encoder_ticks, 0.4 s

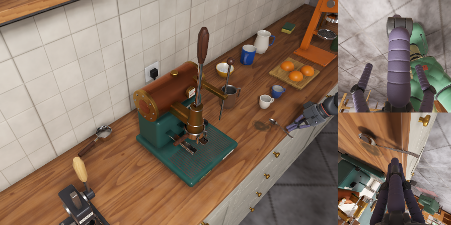R joints 93 -4 32 74 46 64 -13, 162 -730 38, 63 -7 -77, -75 20 -63, 2. L joints -25 46 -9 84 -19 69 33, 571 -15 55, 0 0 -100, 0 -100 0, 102. Torso joints 96. Camera 690 139 995, 1 -71 -71, -100 -2 0
3107,2008,2411,2890,2575,2776,1896,2,1765,2566,1949,2999,1827,2838,2427,102,96

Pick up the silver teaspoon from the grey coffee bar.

3175,1945,2444,3012,2767,2772,2105,16,1765,2567,1949,2999,1827,2838,2427,102,96
